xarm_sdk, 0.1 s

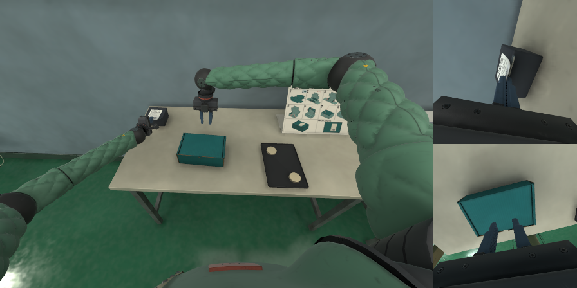R 783 -103 995, -14 4 -99, -31 -95 1, 30. L 1025 210 866, 93 -26 -26, -25 7 -97, 0. Base. Head -12 48. Camera 144 -16 1552, 65 -14 -75, -21 -98 0
right.set_servo_cartesian([783.4, -102.9, 994.6, 179.7, 8.1, -18.2])
right.set_gripper_position(233)
left.set_servo_cartesian([1024.8, 209.9, 865.7, -104.9, -0.1, -105.4])
left.set_gripper_position(0)
base.move(0.0, 0.0, 0.0)
head.move(-12.1, 48.0)

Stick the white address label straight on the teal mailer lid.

right.set_servo_cartesian([783.2, -102.8, 995.1, 179.7, 8.1, -18.2])
left.set_servo_cartesian([1015.0, 212.7, 898.3, -105.1, -0.2, -105.3])
base.move(-0.1, 0.0, 0.0)
